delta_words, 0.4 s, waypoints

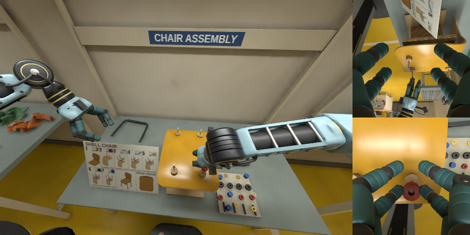R 112 438 211, 3 95 30, 100 0 -9, 17, tips 19 -17 131, 19 17 131, -19 18 132, -19 -18 131. L -276 334 278, 44 89 -11, 24 0 97, 55, tips 19 36 131, 19 -35 131, -19 -35 131, -19 36 131. Base. Camera 1504, 0 70 72, 100 0 0

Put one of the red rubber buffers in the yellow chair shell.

R down 43 tipaway 0 open 1t500500500i500500500m500487495r500513495 L right 0 open 1t500500500i500500500m500500500r500500500 B500500500
